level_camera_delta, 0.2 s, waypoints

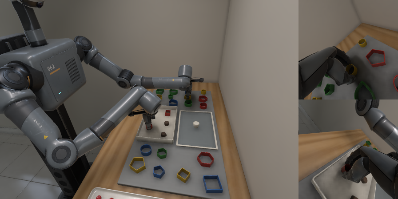R -53 560 665, 1 100 -1, -13 1 99, 22, tips 17 27 123, 25 66 124, 6 65 124, -13 42 57. L 203 563 940, -1 100 0, -26 0 -97, 42, tips 17 -17 124, 26 -76 124, 6 -75 124, -13 -40 67. Base. Camera 606, -5 53 85, 100 9 0

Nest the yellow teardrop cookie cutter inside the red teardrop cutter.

R500504500501500501485t501511498i500495499m500496499r500499501 L500507500500501498487t500494500i500507500m500508500r500499499 B500500500
